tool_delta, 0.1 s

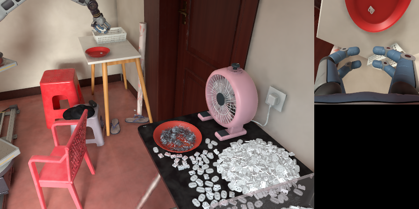R -408 587 1954, 19 90 40, -90 0 43, 27, tips 18 -22 131, 18 21 130, -18 21 131, -18 -21 131. Base. Camera 760, 1 54 84, 100 -1 0

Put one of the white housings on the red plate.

R500500500500500500501t500500500i500500500m500500500r500500500 B499499499
